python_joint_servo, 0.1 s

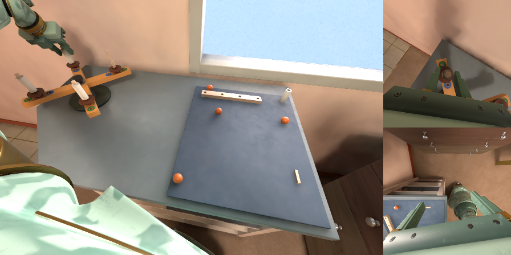R joints 153 73 -113 116 -117 137 -130, 390 -362 257, 0 0 -100, -84 -54 0, 110. L joints 94 88 -73 58 -123 81 -15, 447 786 144, 39 31 -87, 62 -79 -1, 33. Torso joints 246. Base. Head 30 52. Camera 171 38 433, 53 31 -79, 50 -87 0
right.servo_j([2.670, 1.274, -1.968, 2.026, -2.036, 2.387, -2.275])
right.gripper.move(0.110)
left.servo_j([1.648, 1.533, -1.273, 1.013, -2.147, 1.413, -0.257])
left.gripper.move(0.033)
torso.move(0.246)
base.move(0.000, 0.000, 0.000)
head.move(0.524, 0.906)

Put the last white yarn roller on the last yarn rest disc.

right.servo_j([2.671, 1.275, -1.969, 2.026, -2.036, 2.387, -2.276])
left.servo_j([1.672, 1.529, -1.252, 1.011, -2.187, 1.460, -0.279])
